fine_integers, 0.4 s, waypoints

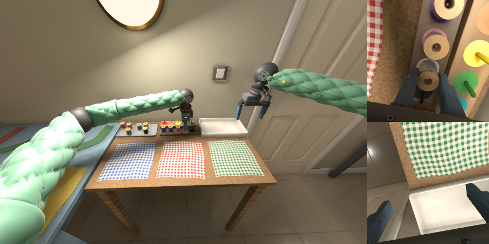R 656 -360 194, 0 0 -100, 0 100 0, 110. L 774 -43 50, 0 0 -100, 100 -1 0, 29. Base. Camera 151 -7 533, 81 -3 -58, -4 -100 0
65626,-35966,19416,1,-31394,-18,11000,77397,-4283,5022,22329,22096,11,2917,0,0,0

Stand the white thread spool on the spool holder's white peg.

65639,-35981,19405,3,-31390,-31,11000,77401,-4280,4964,22325,22127,15,4117,2,-1,1
